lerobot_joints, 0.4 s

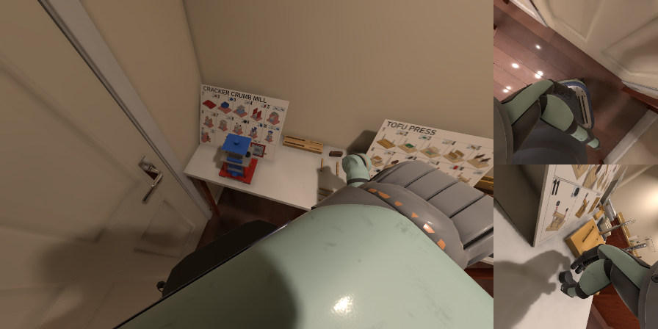R joints -15 16 40 89 26 -121 125, 64 -599 877, -15 14 -98, -68 -74 -1, 30, tips 13 18 104, 17 60 105, 4 61 105. L joints -7 9 -23 31 93 -17 68, 160 205 618, 53 -68 -51, 27 -43 86, 81, tips 13 10 103, 18 -89 104, 3 -90 105. Torso joints 444. Base. Head -29 57. Camera 51 -34 1562, 47 -26 -84, -48 -88 0
{"right_j1.pos": -15.2, "right_j2.pos": 16.2, "right_j3.pos": 40.4, "right_j4.pos": 89.2, "right_j5.pos": 26.4, "right_j6.pos": -121.2, "right_j7.pos": 124.6, "right_grip.pos": 37, "right_thumb_x.pos": 13.2, "right_thumb_y.pos": 18.0, "right_thumb_z.pos": 104.3, "right_index_x.pos": 17.4, "right_index_y.pos": 60.4, "right_index_z.pos": 105.0, "right_middle_x.pos": 3.6, "right_middle_y.pos": 61.1, "right_middle_z.pos": 104.8, "left_j1.pos": -6.8, "left_j2.pos": 9.2, "left_j3.pos": -23.1, "left_j4.pos": 31.3, "left_j5.pos": 93.0, "left_j6.pos": -17.0, "left_j7.pos": 67.5, "left_grip.pos": 100, "left_thumb_x.pos": 12.7, "left_thumb_y.pos": 10.4, "left_thumb_z.pos": 103.3, "left_index_x.pos": 17.8, "left_index_y.pos": -89.1, "left_index_z.pos": 104.2, "left_middle_x.pos": 3.4, "left_middle_y.pos": -89.6, "left_middle_z.pos": 105.2, "t1.pos": 443.5, "forward.pos": 0.0, "left.pos": 0.0, "turn_left.pos": 0.0, "pan.pos": -28.6, "tilt.pos": 57.2}

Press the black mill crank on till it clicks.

{"right_j1.pos": -15.8, "right_j2.pos": 16.9, "right_j3.pos": 38.3, "right_j4.pos": 86.6, "right_j5.pos": 24.9, "right_j6.pos": -117.3, "right_j7.pos": 124.2, "right_grip.pos": 38, "right_thumb_x.pos": 12.2, "right_thumb_y.pos": 17.3, "right_thumb_z.pos": 104.3, "right_index_x.pos": 17.4, "right_index_y.pos": 61.3, "right_index_z.pos": 105.2, "right_middle_x.pos": 3.6, "right_middle_y.pos": 60.9, "right_middle_z.pos": 105.8, "left_j1.pos": -6.8, "left_j2.pos": 9.2, "left_j3.pos": -23.1, "left_j4.pos": 31.3, "left_j5.pos": 93.0, "left_j6.pos": -17.0, "left_j7.pos": 67.5, "left_grip.pos": 100, "left_thumb_x.pos": 12.7, "left_thumb_y.pos": 10.3, "left_thumb_z.pos": 103.3, "left_index_x.pos": 17.8, "left_index_y.pos": -89.0, "left_index_z.pos": 104.3, "left_middle_x.pos": 3.4, "left_middle_y.pos": -89.5, "left_middle_z.pos": 105.2, "t1.pos": 443.5, "forward.pos": -0.1, "left.pos": -0.1, "turn_left.pos": 0.0, "pan.pos": -28.6, "tilt.pos": 57.2}
